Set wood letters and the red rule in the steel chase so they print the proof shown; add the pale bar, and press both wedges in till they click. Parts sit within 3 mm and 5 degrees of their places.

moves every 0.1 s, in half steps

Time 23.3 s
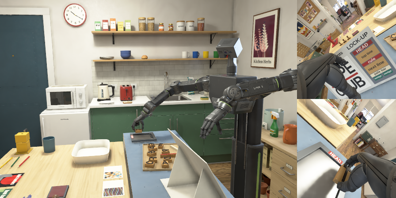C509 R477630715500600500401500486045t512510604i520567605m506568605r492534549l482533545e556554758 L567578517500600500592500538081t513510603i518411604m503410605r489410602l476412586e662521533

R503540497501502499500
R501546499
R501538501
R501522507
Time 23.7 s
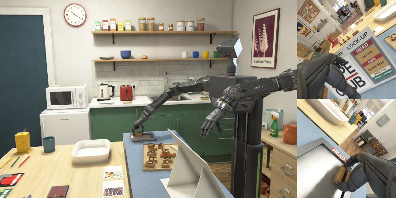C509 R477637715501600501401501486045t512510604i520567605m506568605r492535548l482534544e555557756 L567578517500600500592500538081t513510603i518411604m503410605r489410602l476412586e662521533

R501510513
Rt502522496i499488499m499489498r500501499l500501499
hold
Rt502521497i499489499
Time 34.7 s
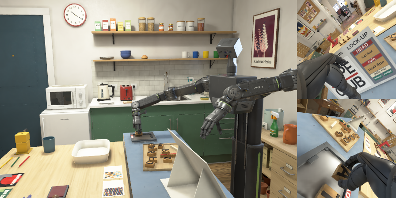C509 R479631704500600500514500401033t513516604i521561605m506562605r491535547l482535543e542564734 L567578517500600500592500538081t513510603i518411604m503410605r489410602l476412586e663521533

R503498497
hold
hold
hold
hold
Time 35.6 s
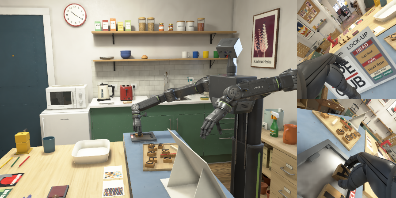C509 R479636703501600501513501401033t513516604i521561605m506562605r491535547l482535543e542566732 L567578517500600500592500538081t513510603i518411604m503410605r489410602l476412586e663521533

R503522500
hold
hold
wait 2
Rt501511498i499494499m499495499
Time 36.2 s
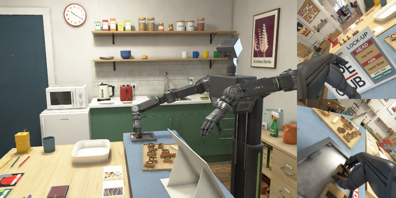C509 R479638703500600501513501401033t513516604i521561605m506562605r491535547l482535543e541568730 L567578517500600500592500538081t513510603i518411604m503410605r489410602l476412586e663521533

R501498499t499500500i500499500m500499500
R503496497t500499500i500501500m500501500
R504494496503500500500t500499500i500502500m500502500e496490501
R503486494517498503500t500499500i500503500m500503500e497472514
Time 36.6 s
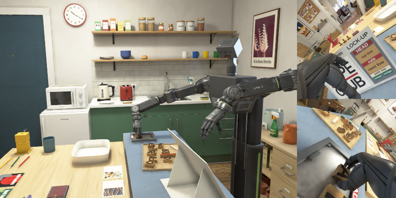C509 R479638703500600502513502401037t512514604i521563605m505564605r491535547l482535543e541567730 L567578517500600500592500538081t513510603i518411604m503410605r489410602l476412586e663521533

R503480494534496506500t500498500i500503500m500503500
R504480496539496506500t500497500
R504486501537498506500m500501500r500500501l500500501
R501494513t500499500i500501500r500499503l500498502
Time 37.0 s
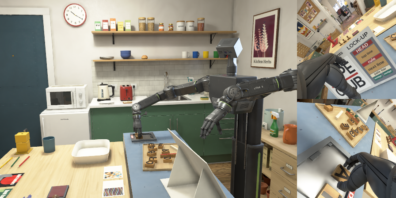C509 R479636703497598522514522404042t512511604i521566605m505566605r491535548l481535543e541561733 L567578517500600500592500538081t513510603i518411604m503410605r489410602l476412586e663521533

R498500524r500499506l501498505
R497502531t500501500r500499505
R498502530
R501500521r500500502
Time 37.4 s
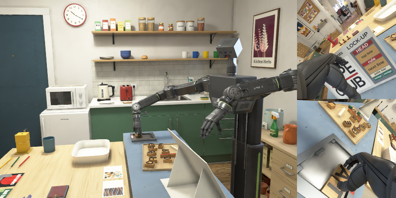C509 R478636707496597524514525404042t512512604i521566605m505566605r492534553l482533548e541561733 L567578517500600500592500538081t513510603i518411604m503410605r489410602l476412586e663521533

Rr500500501l500500501
hold
R501500501
hold
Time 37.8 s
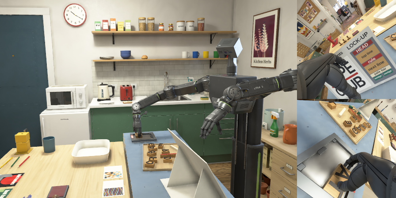C509 R478636708496597524514525404042t512512604i521566605m505566605r492534554l482533549e541561734 L567578517500600500592500538081t513510603i518411604m503410605r489410602l476412586e663521533

hold
hold
R504488496496500499500t500494500i499506500m500506500r500500501
R503478492490500498500t500491500i499509500m500509500l500500501
R503464492482500498500r500500501
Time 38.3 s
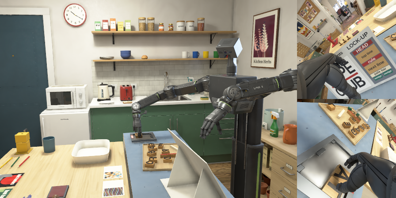C509 R478634707497598522514522403055t512506605i520573605m505573605r492534555l482533549e541561734 L567578517500600500592500538081t513510603i518411604m503410605r489410602l476412586e663521533

R504456490479502498500
R513454471482514498500
R525454440486530500500
R540462400489550500500e520468550
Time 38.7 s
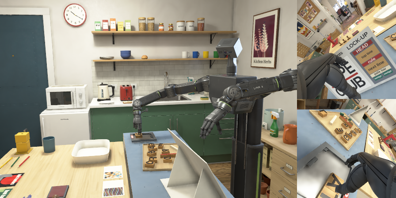C509 R480627701499599513505513401060t512503605i520575605m505575605r492534555l482533550e543559739 L567578517500600500592500538081t513510603i518411604m503410605r489410602l476412586e663521533

R551470371490564501500
R558482353490574501500
R561492344490578501500
R563500343489578503500
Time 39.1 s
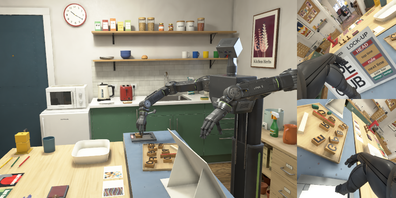C509 R488625678502600510465510407060t512503605i520575605m505575605r492534555l482533550e545553744 L567578517500600500592500538081t513510603i518411604m503410605r489410602l476412586e662521533

R564506344487576504500
R565514343489576505500
R564520344487576507500
R557524360489570508500
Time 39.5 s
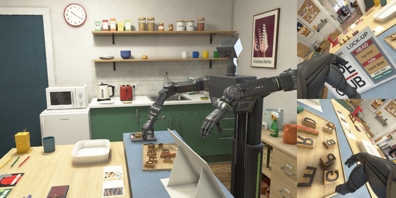C509 R499628653503600504430505429060t512503605i520575605m505575605r492534555l482533550e540554735 L567578517500600500592500538081t513510603i518411604m503410605r489410602l476412586e662521533

R545520382489562508500
R530514421493542507500
hold
hold
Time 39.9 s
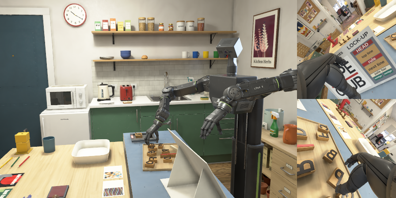C509 R503630640500600500416500447060t512503605i520575605m505575605r492534555l482533550e538562724 L567578516500600500592500538081t513510603i518411604m503410605r489410602l476412586e662521533

hold
R501500501
hold
R501508501
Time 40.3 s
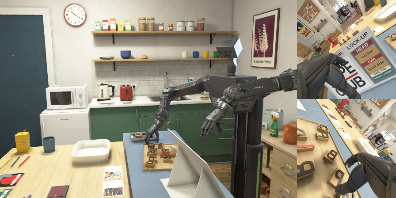C509 R503630640500600500415499447060t512503605i520575605m505575605r492534555l482533550e538562724 L567578517500600500592500538081t513510603i518411604m503410605r489410602l476412586e663521533

R501528501
R504544501
R504550501
R501540501500502500500
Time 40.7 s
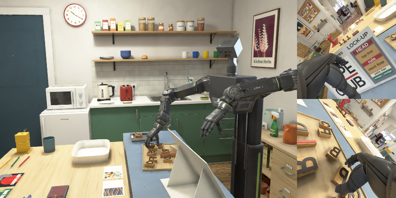C509 R503637640500600500415500447060t512503605i520575605m505575605r492534555l482533550e538565722 L567578517500600500592500538081t513510603i518411604m503410605r489410602l476412586e663521533

hold
R500510503
R503502503500500500500
hold
hold
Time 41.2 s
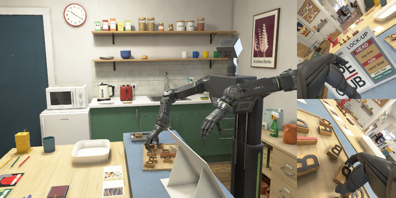C509 R503639640500600500415500447060t512503605i520575605m505575605r492534555l482533550e539567722 L567578517500600500592500538081t513510603i518411604m503410605r489410602l476412586e663521533

hold
hold
R500498503
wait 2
R500500503t500505500i500495500m500495500
hold
Rt500505500i500495500m500495500
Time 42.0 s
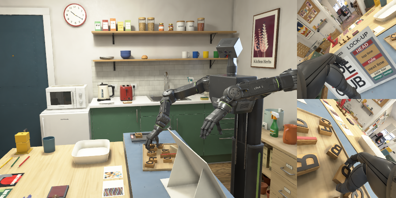C509 R503639640500600500415500447052t512507605i520571605m505571605r492534555l482533550e539567722 L567578517500600500592500538081t513510603i518411604m503410605r489410602l476412586e663521533

Rt500505500i500495500m500495500
Rt500504500i500495500m500495500
Rt501500500i500499500m500499500
R500492503t501509500i500497500m500497500
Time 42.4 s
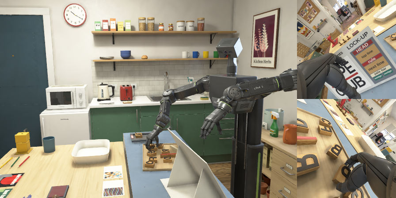C509 R503639640500600500415500447048t513508605i520568605m505568605r492534555l482533550e539567722 L567578517500600500592500538081t513510603i518411604m503410605r489410602l476412586e663521533

R500482503t501518498i500493500m500494499r500500498l500500498
R500462503t501524496i499489499m500490498l501500498
R501446507r500500498
R492440527500504500500t501523495i499486498m499487497r500500498l501501498
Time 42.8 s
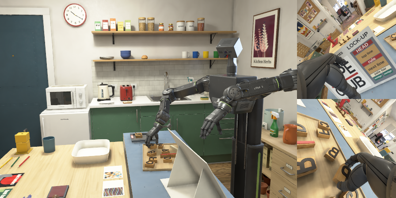C509 R503633640500600500415500448045t513511605i520568606m506568605r492534553l482533548e538565723 L567578517500600500592500538081t513510603i518411604m503410605r489410602l476412586e663521533

R481446555500510500500r500500498
R466460591500518500500r500500498l500500498e513466562
R454472616500524500500e521468574
R449482632500526500500i499487498r500500498l500500498e528472578
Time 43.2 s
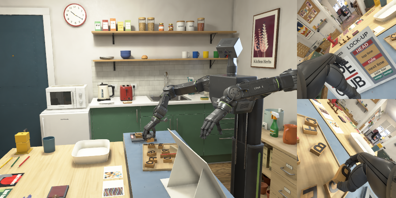C509 R497627654500600500410500456045t512511604i520568605m505568605r492534551l482534546e540560732 L567578517500600500592500538081t513510603i518411604m503410605r489410602l476412586e663521533

R446490638500528500500e531478573
R446498638500528500500
R446506638500528500500t502522496i499489498m500489497r500501498l500501498
R446514638500528500500t502521496
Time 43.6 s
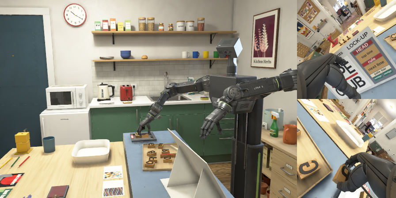C509 R488627676500600500404500470045t512510604i520567605m505568605r492534549l482534544e546557744 L567578517500600500592500538081t513510603i518411604m503410605r489410602l476412586e663521533

R448520636500528500500m500490498
R454522622500524500500r500501499
R461520601500520500500i499489499
R475512566
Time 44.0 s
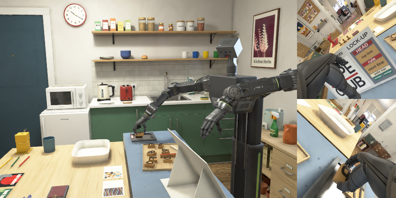C509 R480630695500600499401500483045t513510604i520568605m505568605r492535547l482535543e550556751 L567578517500600500592500538081t513510603i518411604m503410605r489410602l476412586e662521533

R488506534501508501500
hold
hold
hold
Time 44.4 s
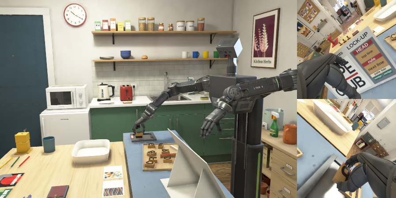C509 R479631698500600500401500486045t513510604i520568605m505568605r492535547l482535543e551557752 L567578517500600500592500538081t513510603i518411604m503410605r489410602l476412586e662521533

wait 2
Rt501520497i499490499r499501499
R503498500
hold
Rt501521496i499489498
R503498500t501523496i499488498m500489497
Rm500488497
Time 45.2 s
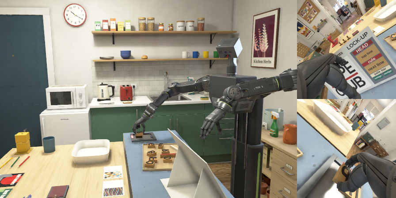C509 R479631698500600500401500486045t512510604i519567605m505568605r491536547l482535543e551557752 L567578517500600500592500538081t513510603i518411604m503410605r489410602l476412586e662521533

Rt502524495
hold
R503510500501500499500
R503528500504500499500e488504484
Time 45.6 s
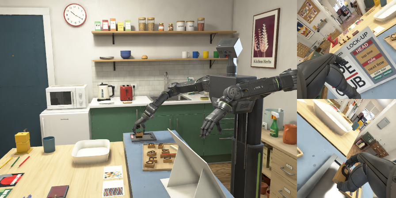C509 R480631698500600500401500486045t512510604i519567605m506567605r491536547l482535543e551557752 L567578517500600500592500538081t513510603i518411604m503410605r489410602l476412586e662521533

R501540501e488512481
R500538503e490512484
R501528507t502522496m499489497
R501516513501500501500t502521497i500489499m499490498
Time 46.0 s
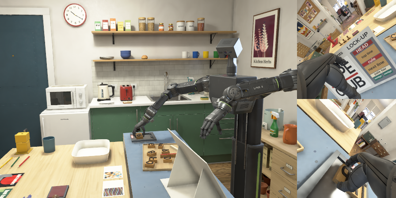C509 R479637698500600502401501486045t513510604i519567605m505567605r491536547l482535543e550558749 L567578517500600500592500538081t513510603i518411604m503410605r489410602l476412586e662521533

R501506513i500490499
Rt501520497
Rm500491498
hold
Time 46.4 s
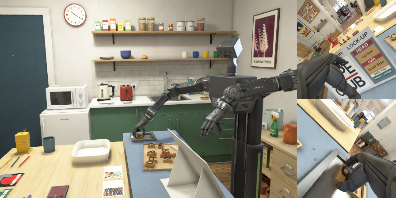C509 R479638699500600502401500486045t513510605i520567605m506567605r491536547l482535543e550559750 L567578517500600500592500538081t513510603i518411604m503410605r489410602l476412586e663521533

Rt501523496i499489499m500489498
Rt501524495i499488498m500489497
Rt501518497i499491499m500491498
Rt500506500i500497500m500497500
R500498500t500499500i500501500m500501500
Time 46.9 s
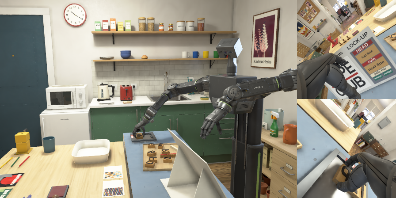C509 R479638699500600502401500486046t512509605i520568606m506568605r491536547l482535543e550559750 L567578517500600500592500538081t513510603i518411604m503410605r489410602l476412586e662521533

Rt500499500i500502500m500501500
Rt500499500i500502500m500502500
Rt500498500i500502500m500502500
Rt500495500i500505500m500506500r500499501l500500501
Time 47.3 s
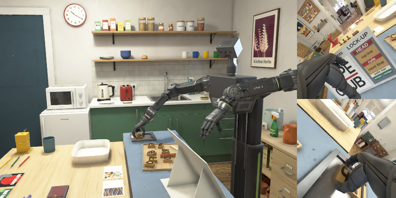C509 R479638699500600502401500486051t512507605i520570605m506570605r491536547l482535543e550559749 L567578517500600500592500538081t513510603i518411604m503410605r489410602l476412586e662521533

R501500501m499505500l501498502
Rt500497500r500498505l500498504
R501494501i500502500m500502500r500499503l500499503
R501486501m500501500r500499506
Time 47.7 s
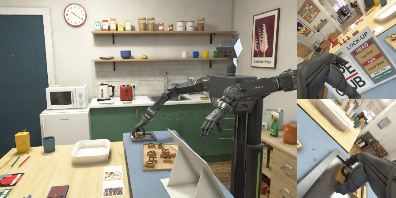C509 R479638699500600502401500486059t512503605i520575606m505575605r491534551l481533546e550559749 L567578517500600500592500538081t513510603i518411604m503410605r489410602l476412586e662521533

R501470501l501500501
R501456501l501500501
R510446490500492500500r500500502l501500501
R526446469500478500500l500500501
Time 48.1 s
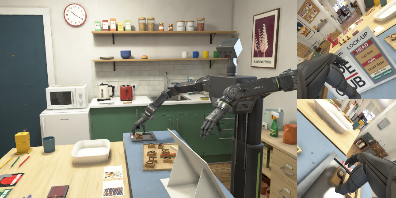C509 R480631699500600502401500484060t512503605i520575606m505575605r491534555l482533548e551556751 L567578517500600500592500538081t513510603i518411604m503410605r489410602l476412586e662521533

R549456444499458499500l500500501
R570468419497440500500l500500501
R584480403497428500500l500500501
R590488394497420500500l500500501e490492490
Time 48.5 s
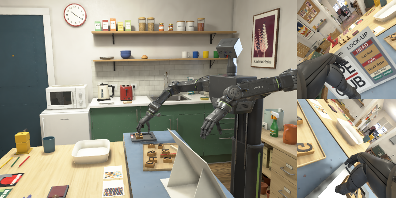C509 R490626686499600502412500453060t512503605i520575606m505575605r491534556l482533549e552554753 L567578517500600500592500538081t513510603i518411604m503410605r489410602l476412586e662521533

R593494392499418499500e482488481
R591502390499416499500l501500501
R591510390499418499500
R591516390497418497500
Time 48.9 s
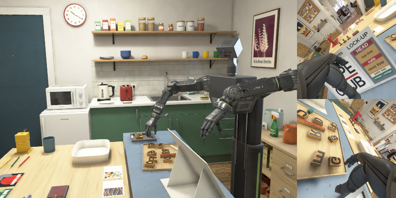C509 R505627668499600501442500419060t512503605i520575606m505575605r491534556l482533550e549553750 L567578517500600500592500538081t513510603i518411604m503410605r489410602l476412586e662521533

R587520397497422497500
R578520411497432497500
R556516435499450499500
R536510463499470499500
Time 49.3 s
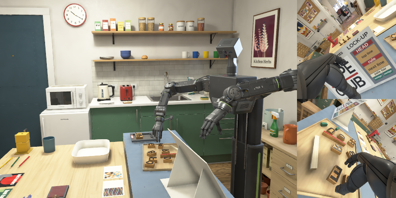C509 R516630654500600501474500403060t512503605i520575606m505575605r491534556l482533550e544555742 L567578517500600500592500538081t513510603i518411604m503410605r489410602l476412586e662521533

hold
hold
hold
hold
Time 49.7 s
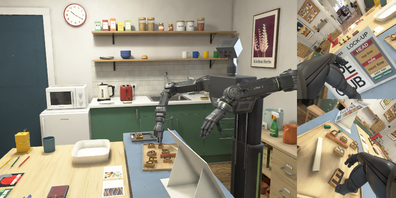C509 R517630653500600500478500403060t512503605i520575606m505575605r491534556l482533550e543555740 L567578517500600500592500538081t513510603i518411604m503410605r489410602l476412586e663521533

R500520500
R501540499
R503550500
R503546503
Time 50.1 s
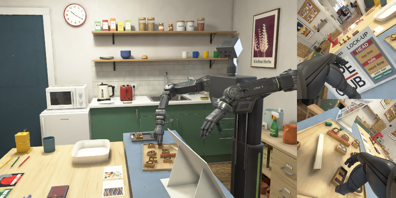C509 R517636653500600500478500403060t512503605i520575606m505575605r491534556l482533550e542557738 L567578517500600500592500538081t513510603i518411604m503410605r489410602l476412586e663521533

R503530503
hold
hold
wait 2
R501502501t500505500i500495500m500495500
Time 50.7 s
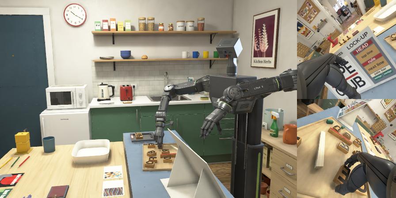C509 R517639653500600500478500403060t512503605i520575606m505575605r491534556l482533550e542559738 L567578517500600500592500538081t513510603i518411604m503410605r489410602l476412586e663521533

R501502501500502500500t500510500i500490500
Rt500504500i500496500m500495500
Rt500504500i500495500m500495500
Rt501500500i499499500m500499500
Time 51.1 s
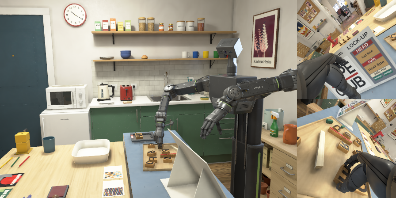C509 R517639653500600500477500403049t512508605i520569606m505570606r491534556l482533550e542559738 L567578517500600500592500538081t513510603i518411604m503410605r489410602l476412586e663521533

R501498501t501509499i499495499m500497499r500500499
R501492501t501518498i499492499m500493498r500500497l500500498e496490496
R501482501t501524496i499489499m500490498
R503462500t501522496
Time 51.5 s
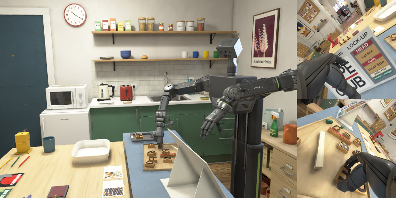C509 R517638653500600500477500403045t512511604i520568605m505568605r491534553l482533548e542558737 L567578517500600500592500538081t513510603i518411604m503410605r489410602l476412586e662521533

R500446503500502500500t501523495i499486498m500488497r500500498l501500498
R487440518500514503500r500500498
R468446536500530503500t502522496r500500498l501501498
R448462558501552504500t502523496m499488498r500500498l500500498
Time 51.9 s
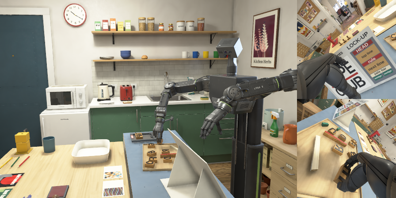C509 R515630655499600500471500404045t512511604i520568605m506568605r492533551l483533546e543555741 L567578517500600500592500538081t513510603i518411604m503410605r489410602l476412586e662521533

R431474572503568506500
R421484582504576507500i499487498m499489498r500500498l500500498
R416492586504580507500
R413498586507582507500
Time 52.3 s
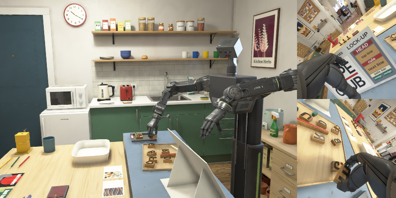C509 R503626667497600503436500423045t512510604i520567605m505568605r492533549l482533544e548555748 L567578517500600500592500538081t513510603i518411604m503410605r489410602l476412586e662521533

R415504587507582507500t502522496i499488499m500490498r500501499l500501499
R413510586508582506500e496506493
R415514585507580504500
R424516576507572504500
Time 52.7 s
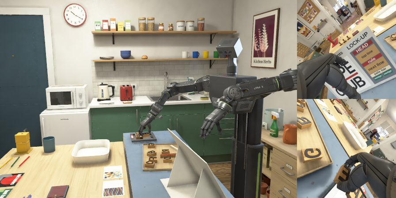C509 R489628681497600508409501459045t512510604i520567606m505568605r492534548l482534543e548556748 L567578517500600500592500538081t513510603i518411604m503410605r489410602l476412586e662521533

R438516562507560504500t502521496r500501499l500501500
R462512542506540503500i499489498
R483506522m500491498
Rr500501499
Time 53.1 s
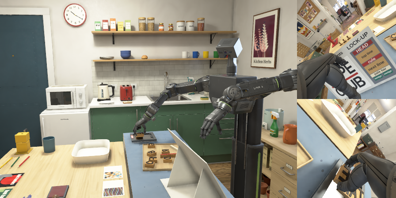C509 R481630689499599511401500485045t512510604i520567605m505568605r492535548l482535543e546558745 L567578517500600500592500538081t513510603i518411604m503410605r489410602l476412586e662521533

hold
hold
hold
R501512499500502500500
R501522499499504499500
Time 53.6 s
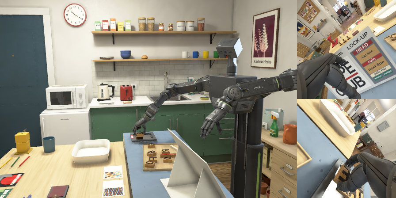C509 R481630689498599511401500486045t512510604i520567605m506568605r492536547l482535543e546558745 L567578517500600500592500538081t513510603i518411604m503410605r489410602l476412586e662521533

R503524500
R501518504
R501510510
R500504517
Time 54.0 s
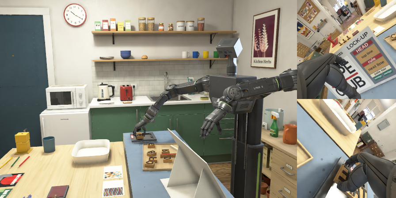C509 R481634689499599511401501487045t512510604i520567605m506568605r492536547l482535543e546560744 L567578517500600500592500538081t513510603i518411604m503410605r489410602l476412586e662521533

hold
R500500511
R501504504
R500508503
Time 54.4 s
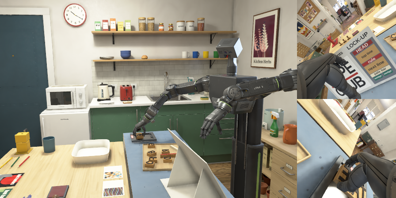C509 R480634691499599511401501487045t512510604i520567605m506568605r492536547l482535543e547560745 L567578517500600500592500538081t513510603i518411604m503410605r489410602l476412586e663521533

R501508501493500498500
R501510504484500498500
R501512504480500497500
R503516506482500498500t502522496m499490498
